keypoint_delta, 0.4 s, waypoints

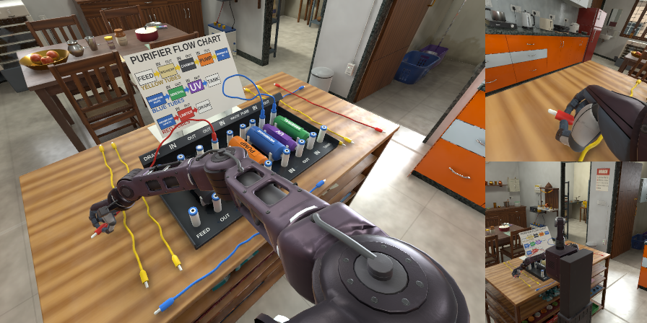R -391 579 295, -21 86 -46, -89 2 45, 3, tips 14 28 90, 16 48 91, 5 37 53, -8 34 49, -18 34 44. Base. Head -41 46. Camera 616, 0 72 70, 100 0 0

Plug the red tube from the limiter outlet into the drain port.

R502493500496502506504502501t503520489i504482487m500500499r499502497l500502499 B500500500
